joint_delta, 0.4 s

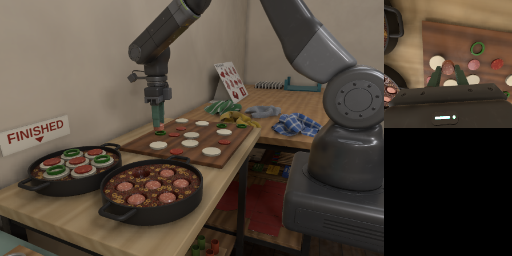R joints 4 46 78 0 55 -16, 601 -99 90, 0 0 -100, 22 -98 0, 34. Torso joints 508. Base. Camera 140 616 320, 41 -87 -29, -91 -42 -1

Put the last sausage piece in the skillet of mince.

R398456588503457600499 B500500500
